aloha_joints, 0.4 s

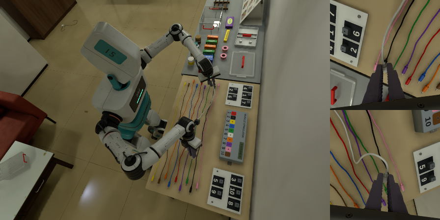R joints 110 34 -110 101 -89 88 3, 495 -212 115, 14 -25 -96, 85 -46 25, 11. L joints 112 45 -114 97 -93 85 -13, 525 305 114, 17 26 -95, -87 -42 -27, 11. Torso joints 305. Base. Camera 594 -500 1129, -28 45 -85, 95 28 -17
[1.948, 0.781, -1.993, 1.699, -1.626, 1.481, -0.223, 0.08, 1.924, 0.596, -1.923, 1.757, -1.553, 1.537, 0.050, 0.08, 0.305, 0.000, 0.000, 0.000]

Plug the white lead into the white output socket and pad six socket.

[1.906, 0.834, -1.932, 1.643, -1.650, 1.309, -0.086, 0.00, 1.885, 0.527, -1.850, 1.680, -1.611, 1.385, 0.270, 0.00, 0.305, 0.000, 0.000, 0.000]
